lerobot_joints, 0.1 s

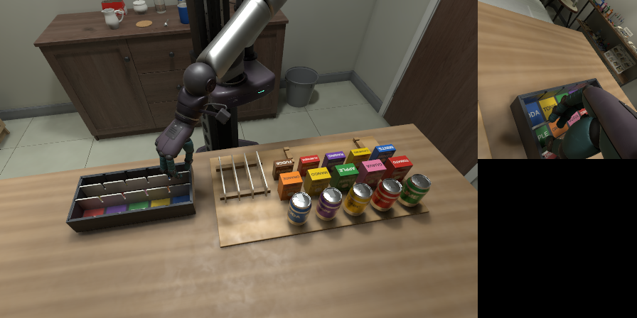R joints -16 40 -71 106 41 28 2, 440 -346 97, 2 -1 -100, 32 -95 2, 18, tips 15 30 124, 24 63 125, 6 63 126, -10 41 65, -21 40 58. Torso joints 560. Base. Camera 905 -419 623, -59 31 -74, 49 87 -3
{"j1.pos": -15.7, "j2.pos": 39.7, "j3.pos": -71.0, "j4.pos": 105.6, "j5.pos": 40.7, "j6.pos": 27.9, "j7.pos": 2.3, "grip.pos": 19, "thumb_x.pos": 14.6, "thumb_y.pos": 30.2, "thumb_z.pos": 124.2, "index_x.pos": 24.0, "index_y.pos": 63.4, "index_z.pos": 125.4, "middle_x.pos": 5.9, "middle_y.pos": 63.2, "middle_z.pos": 125.5, "ring_x.pos": -9.8, "ring_y.pos": 40.5, "ring_z.pos": 64.7, "little_x.pos": -21.4, "little_y.pos": 39.5, "little_z.pos": 58.3, "t1.pos": 560.2, "forward.pos": 0.0, "left.pos": 0.0, "turn_left.pos": 0.0}

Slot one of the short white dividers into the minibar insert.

{"j1.pos": -28.4, "j2.pos": 56.5, "j3.pos": -85.3, "j4.pos": 101.7, "j5.pos": 37.9, "j6.pos": 46.4, "j7.pos": 33.7, "grip.pos": 19, "thumb_x.pos": 14.6, "thumb_y.pos": 29.5, "thumb_z.pos": 124.2, "index_x.pos": 24.0, "index_y.pos": 63.5, "index_z.pos": 125.3, "middle_x.pos": 5.9, "middle_y.pos": 63.2, "middle_z.pos": 125.5, "ring_x.pos": -9.8, "ring_y.pos": 40.5, "ring_z.pos": 65.8, "little_x.pos": -21.2, "little_y.pos": 39.6, "little_z.pos": 58.3, "t1.pos": 560.2, "forward.pos": 0.0, "left.pos": 0.1, "turn_left.pos": 0.0}
